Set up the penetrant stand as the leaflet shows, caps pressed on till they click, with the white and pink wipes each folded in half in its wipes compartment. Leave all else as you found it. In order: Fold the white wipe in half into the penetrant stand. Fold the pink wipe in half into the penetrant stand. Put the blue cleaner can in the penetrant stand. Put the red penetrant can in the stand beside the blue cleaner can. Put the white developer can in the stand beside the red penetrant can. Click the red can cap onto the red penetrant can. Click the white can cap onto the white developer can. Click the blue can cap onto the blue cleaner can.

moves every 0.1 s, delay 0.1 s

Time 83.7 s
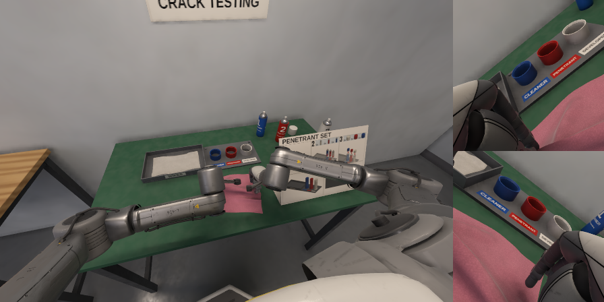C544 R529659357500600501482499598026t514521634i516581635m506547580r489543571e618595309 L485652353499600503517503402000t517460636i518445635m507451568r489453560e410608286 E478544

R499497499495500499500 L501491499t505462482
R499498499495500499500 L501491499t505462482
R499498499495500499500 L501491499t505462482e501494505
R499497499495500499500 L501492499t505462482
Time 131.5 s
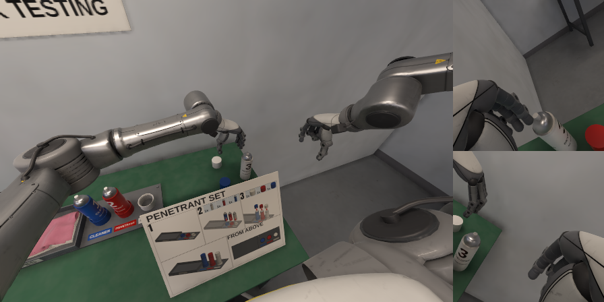C544 R565590348500600500474500597048t511507634i516595636m507547580r489543571e625495271 L504613372499600499411499454072t511493634i525405636m507405636r489404632e413565306 E478544

L526497508502506499500e535496508
L514498504501503499500
L504498501
L499498500501500500500
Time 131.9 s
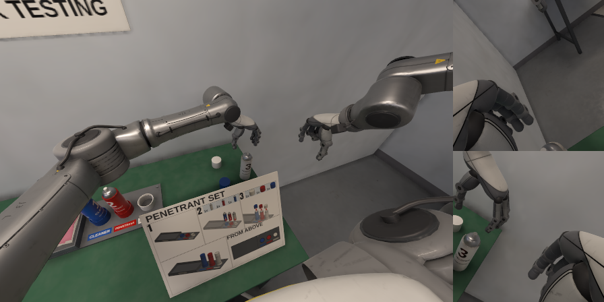C544 R565590348500600500474500597048t511507634i516595636m507547580r489543571e625495271 L517613376500600499407500463072t511493634i525405636m507405636r489404632e427563310 E478544

hold
hold
L501504499
L504512501
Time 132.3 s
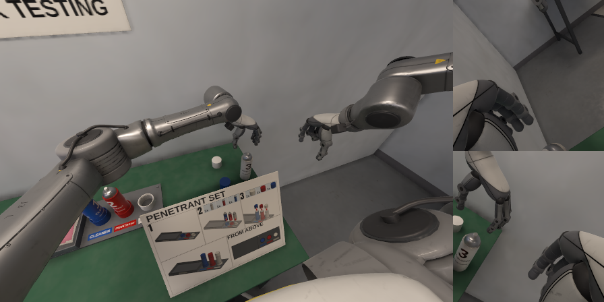C544 R565590348500600500474500597048t511507634i516595636m507547580r489543571e625495271 L517612377500600500407500464072t511493634i525405636m507405636r489404632e428563310 E478544

L506521503
L507528504
L505531503
L503529501
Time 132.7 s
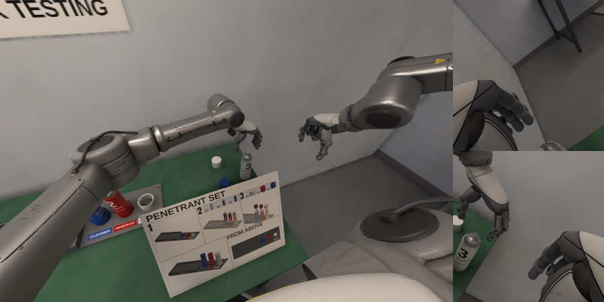C544 R565590348500600500474500597048t511507634i516595636m507547580r489543571e625495271 L520621378500600500407500464072t511493634i525405636m507405636r489404632e433567310 E478544

L501528499e510511498
L499527498i500499500e508505499
L499524498t501497500i500503500m500504500r500503500e508501500
L499519498t501495500i500504500m500505500r500504500e508498501
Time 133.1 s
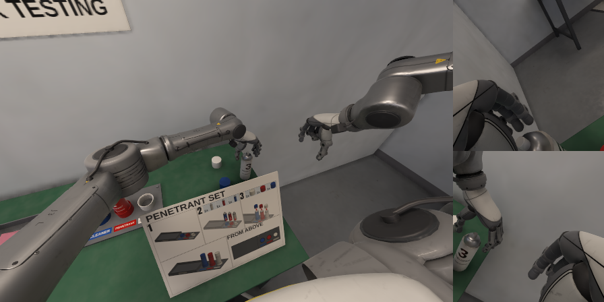C544 R565590348500600500474500597048t511507634i516595636m507547580r489543571e625495271 L521634379500600500407500464072t511493634i525405636m507405636r489404632e436572309 E478544

L500512498m500505500r500504500e507498501
Lt499500500i500499500m500501500r500504500
Lt500493500i500504500m500502500
Lt500499500i500501500r500501500
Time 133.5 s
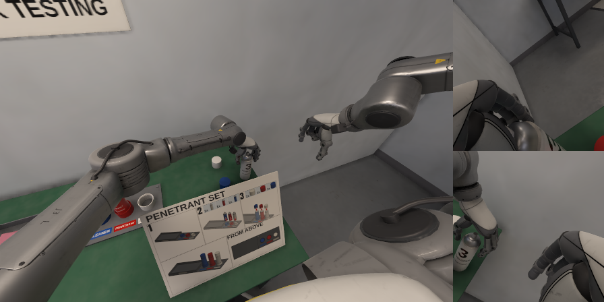C544 R565590348500600500474500597048t511507634i516595636m507547580r489543571e625495271 L521640379500600500407500464064t512489634i525408636m507409636r489409632e438571309 E478544

Lt500496500
Lt500501500i500501500
Lt500501500i500501500
L499499498
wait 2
Lm500501500
